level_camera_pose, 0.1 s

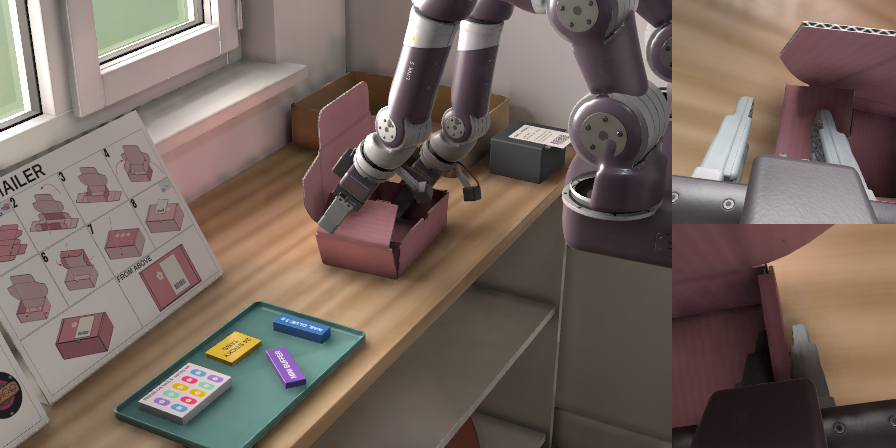R 98 852 1831, -47 83 31, 45 -7 89, 16. L -14 758 1608, -45 81 39, 43 -18 88, 49. Base. Camera 877, -1 44 90, 100 2 0
R525713708453583531545493589016 L496690652455581539543482588049 B500500500

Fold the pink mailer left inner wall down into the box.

R524713708452582532545492589013 L499693657458580544543475587062
